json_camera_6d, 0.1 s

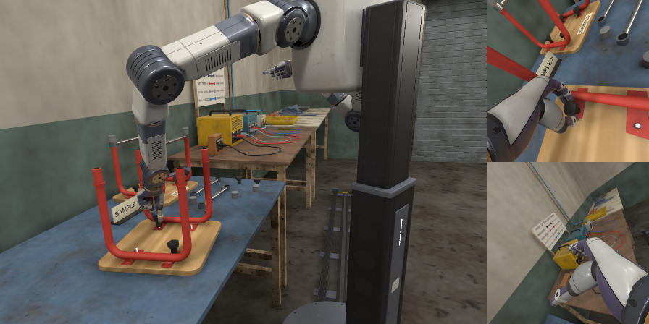R 121 -432 1416, -89 19 42, 33 -35 87, 96, tips 15 -12 123, 21 106 124, 4 106 125, -13 107 122, -28 104 102. L -292 186 1012, 4 97 25, 51 20 -84, 29, tips 16 -23 124, 24 -67 125, 6 -69 125, -10 -41 59, -22 -40 53. Base. Camera 1201, -4 -97 -25
{"right": {"position": [0.121, -0.432, 1.416], "rotation": [-0.311, -0.917, -0.252, 0.333, -0.353, 0.874], "gripper": 0.096, "thumb": [0.015, -0.012, 0.123], "index": [0.021, 0.106, 0.124], "middle": [0.004, 0.106, 0.125], "ring": [-0.013, 0.107, 0.122], "little": [-0.028, 0.104, 0.102]}, "left": {"position": [-0.292, 0.186, 1.012], "rotation": [0.859, -0.163, 0.485, 0.510, 0.198, -0.837], "gripper": 0.029, "thumb": [0.016, -0.023, 0.124], "index": [0.024, -0.067, 0.125], "middle": [0.006, -0.069, 0.125], "ring": [-0.010, -0.041, 0.059], "little": [-0.022, -0.040, 0.053]}, "base": [0.000, 0.000, 0.000]}

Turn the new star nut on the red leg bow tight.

{"right": {"position": [0.120, -0.432, 1.416], "rotation": [-0.311, -0.916, -0.251, 0.334, -0.353, 0.874], "gripper": 0.096, "thumb": [0.015, -0.012, 0.123], "index": [0.021, 0.106, 0.124], "middle": [0.004, 0.106, 0.125], "ring": [-0.013, 0.107, 0.122], "little": [-0.028, 0.104, 0.102]}, "left": {"position": [-0.293, 0.186, 1.013], "rotation": [0.714, -0.204, 0.670, 0.699, 0.153, -0.699], "gripper": 0.040, "thumb": [0.016, -0.020, 0.124], "index": [0.024, -0.074, 0.125], "middle": [0.006, -0.074, 0.125], "ring": [-0.010, -0.040, 0.062], "little": [-0.022, -0.040, 0.056]}, "base": [0.000, 0.000, 0.000]}
